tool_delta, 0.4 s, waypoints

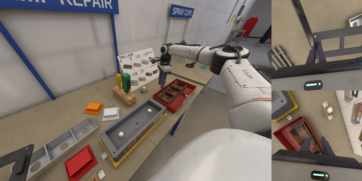R 197 391 585, 3 100 0, -12 1 99, 42. L -607 309 -104, 0 100 0, 85 0 53, 11. Base. Camera 474, 0 61 80, 100 0 0

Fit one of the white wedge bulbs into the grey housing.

R592527500499502447500 L500500500499500500489 B500500500
